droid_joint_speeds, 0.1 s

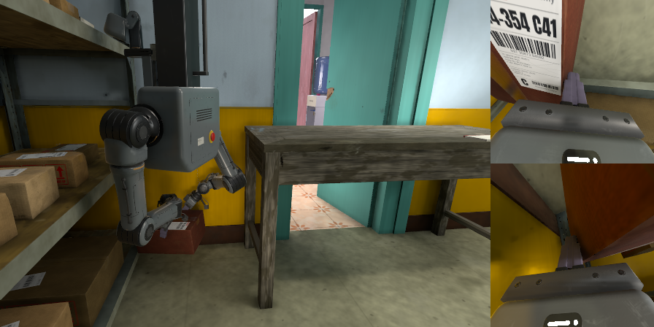R joints -31 0 47 98 -65 -25 7, 247 -407 130, 60 23 -77, -23 97 11, 0. L joints 6 -2 -86 84 40 -72 54, 216 -163 134, 30 -15 -94, -8 98 -18, 0. Torso joints 23. Base. Camera -471 882 827, 25 -93 -26, -97 -26 2

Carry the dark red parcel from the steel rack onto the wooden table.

[-0.04, 0.03, 0.04, -0.07, -0.01, 0.09, -0.06, 0.99, 0.00, -0.05, -0.13, -0.06, 0.09, 0.00, 0.03, 1.00, 0.000, 0.000, 0.000, 0.00]
